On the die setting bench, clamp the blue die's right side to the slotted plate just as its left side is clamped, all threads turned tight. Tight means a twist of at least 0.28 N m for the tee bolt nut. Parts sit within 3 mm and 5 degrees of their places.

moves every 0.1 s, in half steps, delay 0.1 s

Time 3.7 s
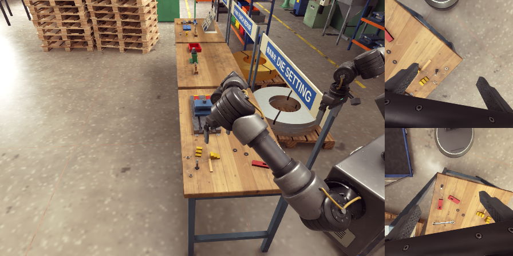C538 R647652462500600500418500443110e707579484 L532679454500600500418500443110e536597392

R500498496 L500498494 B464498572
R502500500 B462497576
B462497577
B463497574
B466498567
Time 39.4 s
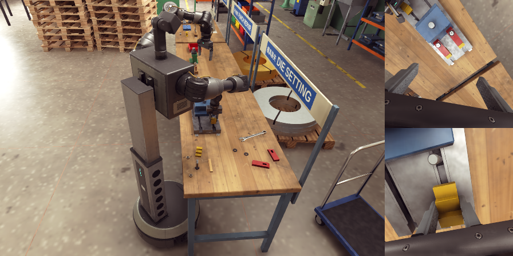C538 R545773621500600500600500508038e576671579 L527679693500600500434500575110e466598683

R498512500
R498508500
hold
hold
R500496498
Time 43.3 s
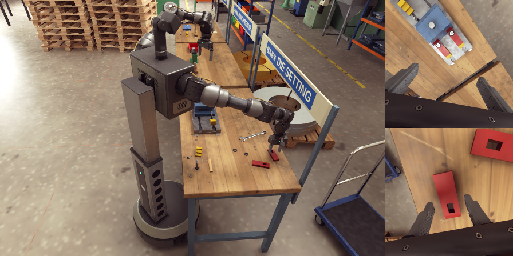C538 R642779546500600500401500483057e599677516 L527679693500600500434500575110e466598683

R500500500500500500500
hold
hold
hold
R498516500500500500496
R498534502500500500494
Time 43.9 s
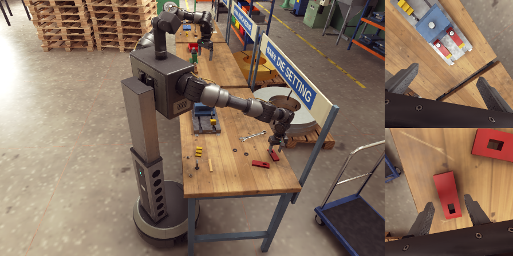C538 R643779546500600500401500483057e599678517 L527679693500600500434500575110e466598683

R498542502
R500536502
R500520502
hold
R500500500
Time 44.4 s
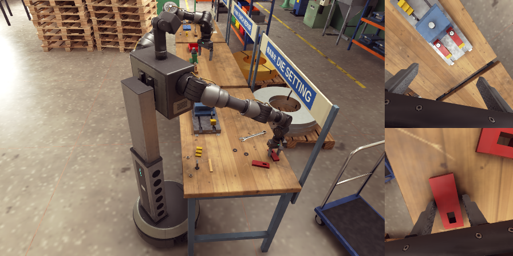C538 R642787546500600500401500483051e597683523 L527679693500600500434500575110e466598683

R500500498500500500479
hold
hold
hold
hold
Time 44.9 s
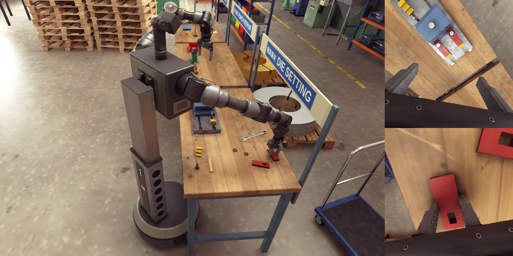C538 R642787546500600500401500483038e597683523 L527679693500600500434500575110e466598683

hold
R490480508500500500490
R478460520
R455446541500502500500e517460454
R427446563e513468470
R405454582500502500500e506482488
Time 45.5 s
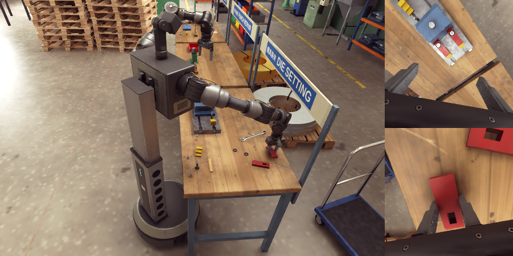C538 R636780552500600500401500484038e599677515 L528679693500600500434500575110e466598683

R396462592500502500500e502494510
R392470596500502500500e499502530
R392472594500502500500e497506546
R392474594500502502500e493508558
R392474594502502502500e495494574
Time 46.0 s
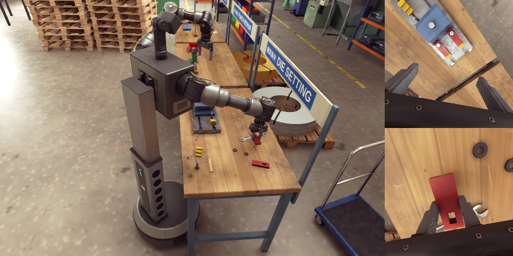C538 R610772575501600499401500486038e599678523 L527679693500600500434500575110e466598683

R390474594502502500500e494478590
R390472594500502500500e490468602
R392470592500504500500e482468608
R394472592e472470612
R392472592500502502500e462470615
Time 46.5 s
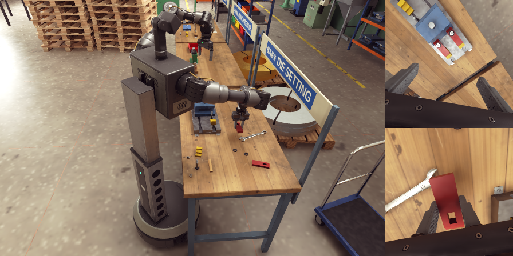C538 R585766596500600500401500488038e597673543 L527679693500600500434500575110e466598683

R392472592500502502500e452468617
R392472590500504500500e442478611
R394474590e432478609
R401478584500502500500e428478599
R413486577e429486585
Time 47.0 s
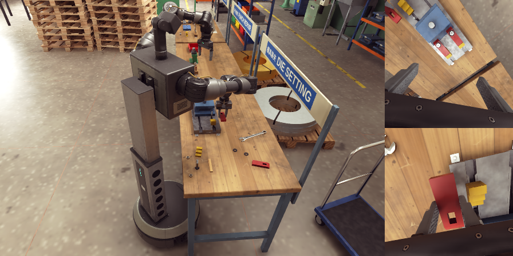C538 R558760620500600500400500491038e584666572 L527679693500600500434500575110e466598683

R437504553e445504555
R463516531e461516533
R486516512502502500500e484512512
Re496502504
hold
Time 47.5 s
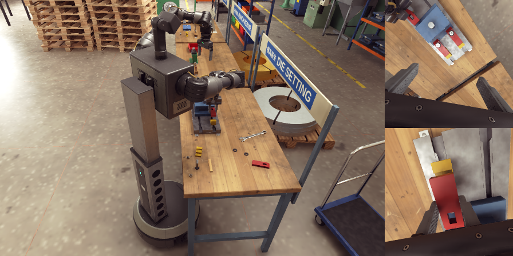C538 R544762633500600500400500491038e571667585 L527679694500600500434500575110e466598683

hold
hold
hold
hold
R500502500
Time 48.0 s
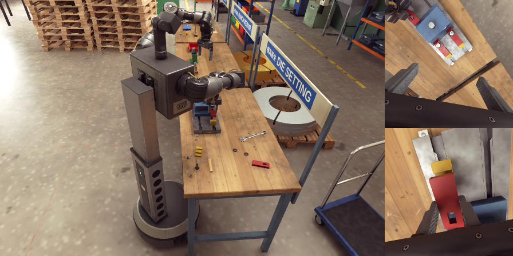C538 R544762633500600500400500492038e571667585 L527679693500600500434500575110e466598683

R498506500
R498508500
R498508500
R498508498
R498510498
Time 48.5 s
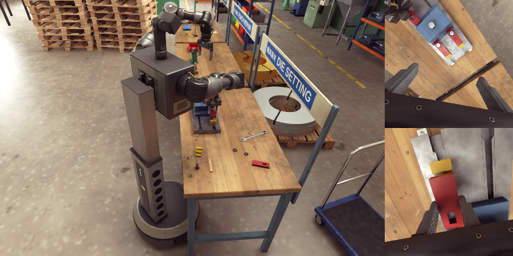C538 R544764633500600500400500492038e570668585 L527679693500600500434500575110e466598683

R500510498
R500510500
R500508500
R498508500
R498508500
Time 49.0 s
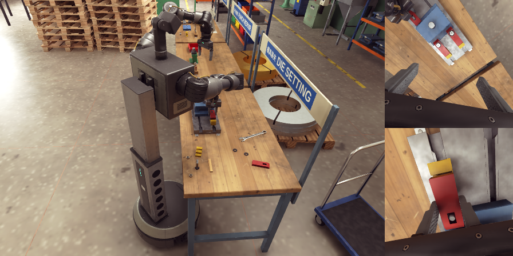C538 R544767633500600500400500492038e569671585 L527679693500600500434500575110e466598683

R500508500
R500508498
R500508498
hold
R500500500
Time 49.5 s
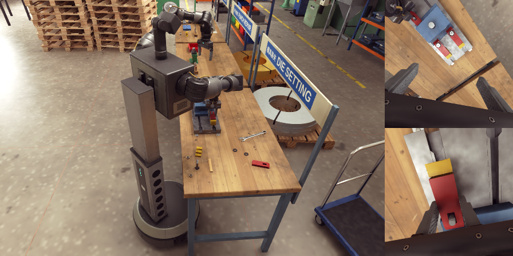C538 R544770633500600500400500492038e569673585 L527679693500600500434500575110e466598683

hold
hold
hold
R498500500500500500513
hold
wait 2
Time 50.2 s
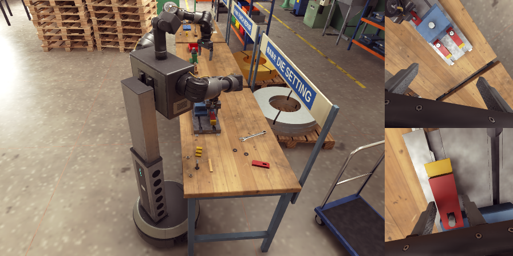C538 R543771633500600500400500492051e568673585 L527679693500600500434500575110e466598683

hold
hold
R504478492
R512458482
R531452453500498500500
R551464421500496500500e573468435
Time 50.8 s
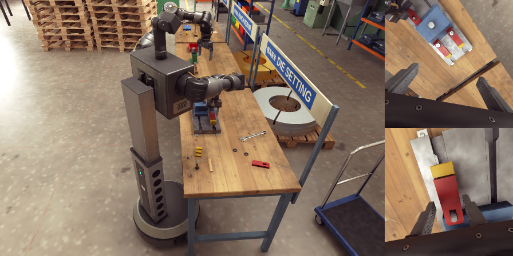C538 R545765630500600500400500492051e571670584 L527679694500600500434500575110e466598683

R566484395e581478413
R574504385498496500500e580492397
R576520381498496502500e572504389
R574526385500494502497e562504387
R572530385
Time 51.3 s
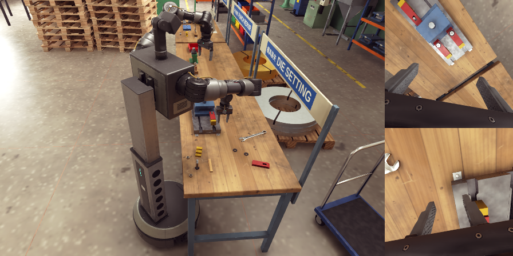C538 R563764603500600500401500488051e590666561 L527679693500600500434500575110e466598683

R572534385498496500500
R572534385498496500500
R574534385500494500500e526502382
R574534385e520496380
R574532387500496498500
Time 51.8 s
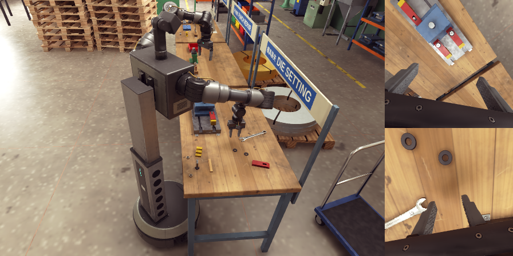C538 R581773574499600500401499483048e601668531 L527679693500600500434500575110e466598683

R568530393500496498500
R560526405500496500500
R545520427
R531514453500498500500
R514508476
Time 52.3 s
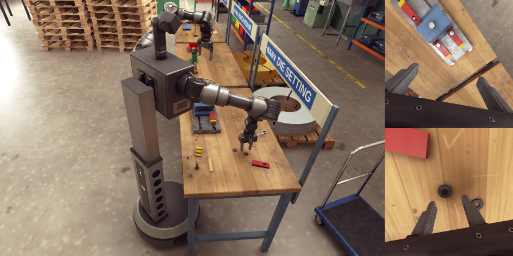C538 R596780550499600500402499481048e601668506 L527679693500600500434500575110e466598683

R504502494
hold
hold
hold
R500514500500500500496
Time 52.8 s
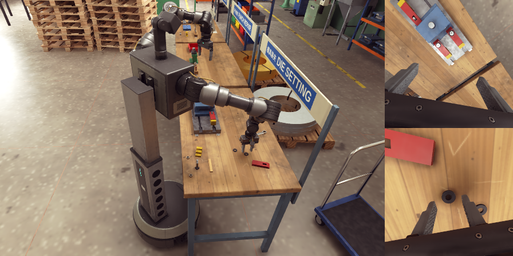C538 R597780548500600500402500480048e601668504 L527679693500600500434500575110e466598683

R500528500500500500495e498514514
R500534502e498516516
R500528504
R498518502
R498506500
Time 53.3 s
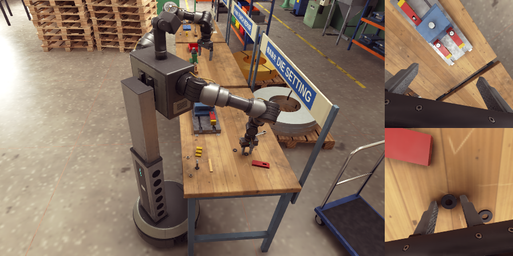C538 R597787549499600500402499480043e601672507 L527679693500600500434500575110e466598683

hold
R500498498500500500478
hold
hold
hold
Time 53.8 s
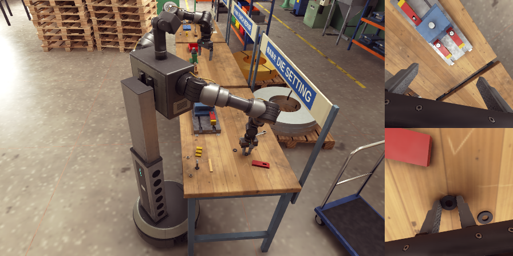C538 R597787548499600500402499480029e601672507 L527679693500600500434500575110e466598683

hold
R500500500
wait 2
R494486512
R486470526
R469462553500502500500
R453466577500504500500
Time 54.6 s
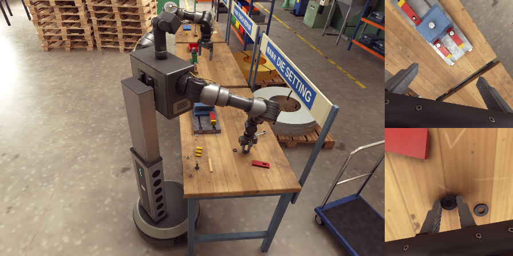C538 R595783552500600500402500480029e601671508 L527679693500600500434500575110e466598683

R442466597e501498588
R436468605500504500500e496496602
R434468609500504500500
R434468609500504500500
R434468609500504500500
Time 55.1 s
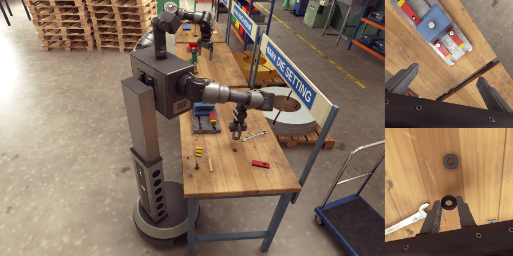C538 R580775578500600500401500484029e601670529 L527679693500600500434500575110e466598683

R434468607500504500500e468494613
R434468609500504500500e460490615
R434466611500504500500e454488611
R432468609500504500500e446490607
R434468607500504500500
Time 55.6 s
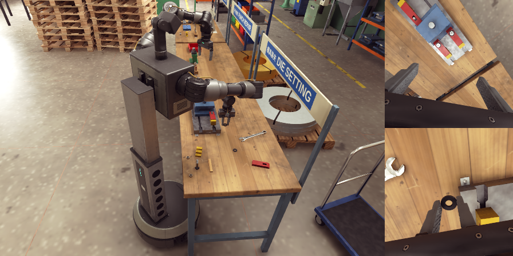C538 R563767606500600500401500488029e592668557 L527679693500600500434500575110e466598683

R434466609
R436468607500504500500
R440476599
R447488587
R463504559502502500500
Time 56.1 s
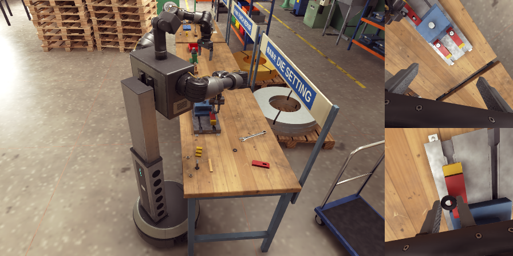C538 R547760632500600499400499491029e574666582 L527679693500600500434500575110e466598683

R477516536
R494516514
hold
hold
hold
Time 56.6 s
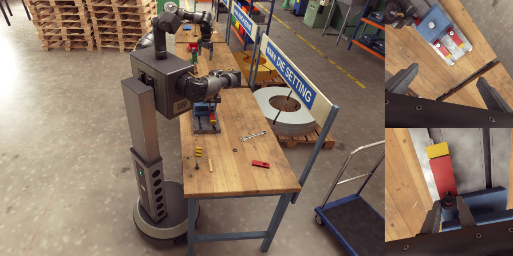C538 R543762639499600500400499491029e566668589 L527679693500600500434500575110e466598683

hold
R498502500
R498506500
R498510500
R500512500
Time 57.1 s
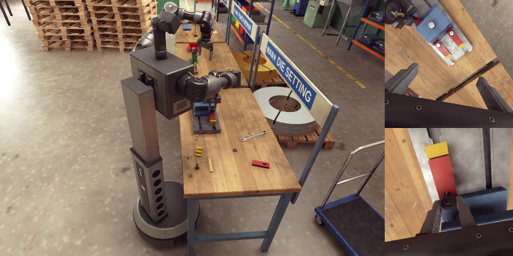C538 R543763639500600500400500491029e566668589 L527679693500600500434500575110e466598683

R500512500
R500512500
R500512500
R500512500e494500506
R500508498
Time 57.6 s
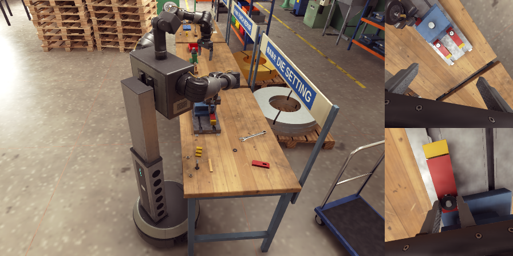C538 R543766640499600500400499492029e565670589 L527679693500600500434500575110e466598683

R500504500
hold
hold
R500500500500500500510
R500500500500500500509
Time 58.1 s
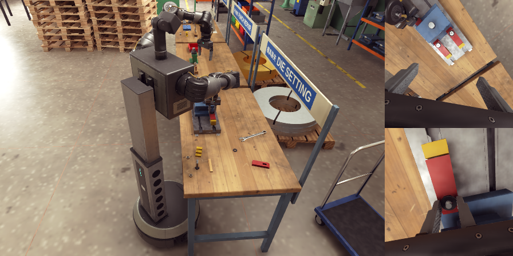C538 R543767639499600500400500491029e564670590 L527679693500600500434500575110e466598683

hold
hold
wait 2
R500476498
R500452498
R500442500
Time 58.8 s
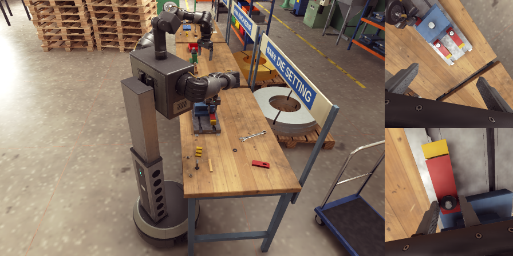C538 R543766639499600500400499491038e565669589 L527679693500600500434500575110e466598683

R500450500
R500470500
hold
hold
hold
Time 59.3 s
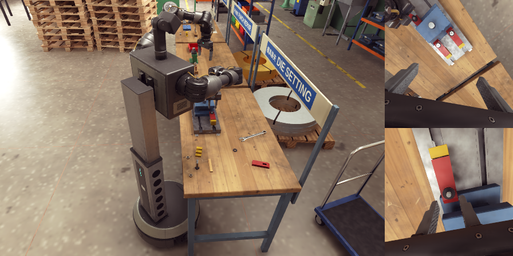C538 R543756639500600500400500491038e567663589 L527679693500600500434500575110e466598683

B497500499
B489500497
B478500493
R496496496500500498500 B466500489
B456501486
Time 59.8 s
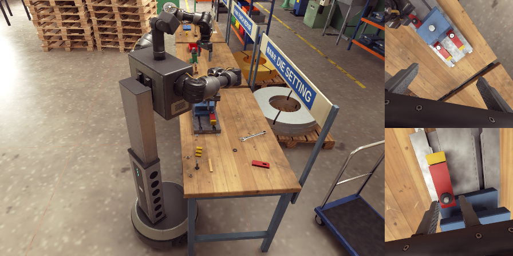C538 R540756635499600500400499493038e564663585 L525680690500600499435500576110e464598680

R492494492 B447501484
B441501483
B435501481
B433501479
R500500500 B433501479
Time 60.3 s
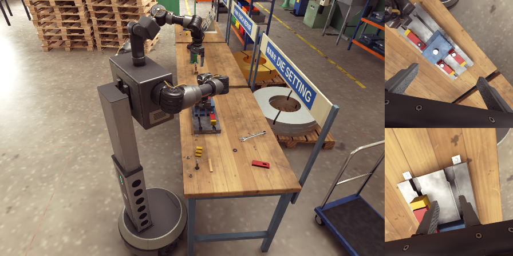C538 R521756609500600500400500499038e544663561 L510679664500600500440500580110e450598661

B434501480
B438501481
B443501483
B451501485
B460501488
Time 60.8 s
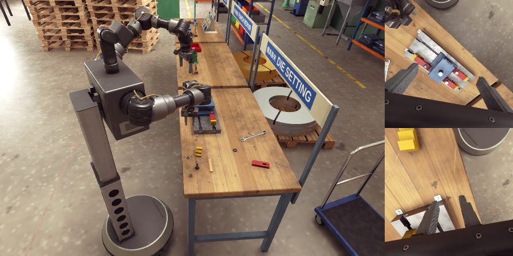C538 R499755583500600500400500506038e518663533 L491678639500600500446500584110e431598640

B471500492
B483500496
B494500500
B501500507
B505500518
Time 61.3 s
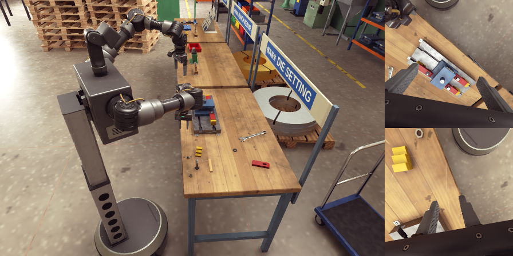C538 R491755576500600500400500508038e507663523 L484678632500600500448500585110e423598632

B507500531
R496498502 L494500504 B508501542
B510501553
R494498504 B512501560
L498500502 B514501567
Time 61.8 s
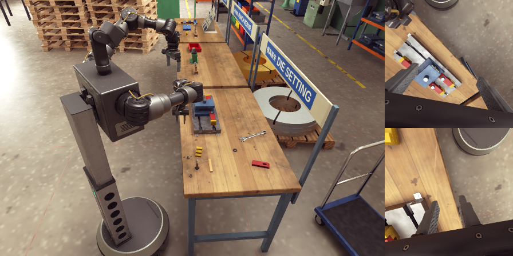C538 R484755593500600500400500494038e507663539 L469679647500600500436500577110e410598638

R500502502 B515501573
L500500500 B516501577
B517501579
B517501581
B516501580
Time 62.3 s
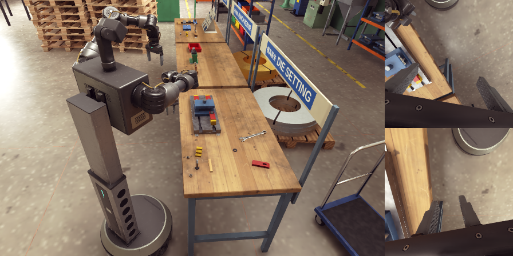C538 R463756621500600500406500467038e500663575 L434679669500600500417500556110e380598644

B515501576
B515501570
B514501564
B512501557
B509501547
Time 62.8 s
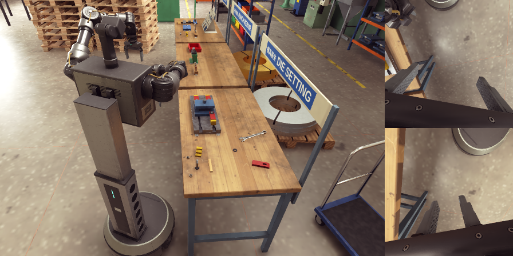C538 R436756641500600500418500443038e483663607 L395679680500600500405500533110e350598641

R502498498 L502498498 B507501536
B505501525
L506498498 B503501514
R506500498
L506500498
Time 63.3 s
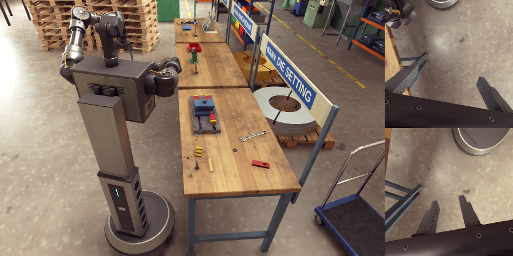C538 R424756647500600500424500435038e473663620 L380679681500600500403500523110e337598637

hold
hold
hold
R516500486 B500500500
R541502469e552494497
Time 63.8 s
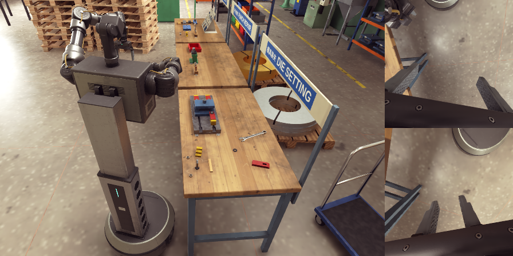C538 R425756646500600500424500435038e474663620 L381679681500600500403500523110e337598638

R573506449e586492491
R593506434500502500500
R605508420
R607508414500502500497
R608508410
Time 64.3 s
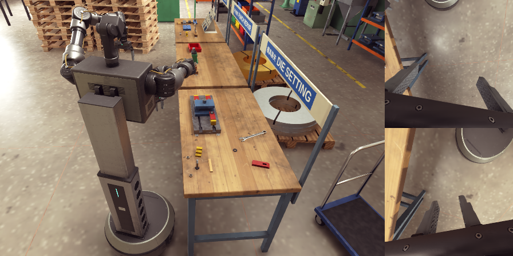C538 R446757631500600501423501436038e496663616 L381679681500600500403500523110e337598638

R608508408498502500500e615506446
R604508406e609502440
R602508404498502500500e607502432
R602510398e601502424
R596510396500502500500
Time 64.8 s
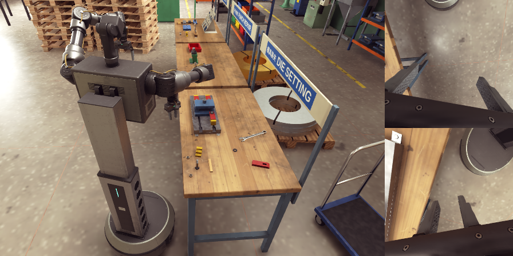C538 R473759607500600500422500437035e525665602 L381679681500600500403500523110e337598638

R592508394
R588508389500502500497
R582508387
R578508383498502500500
R572508379
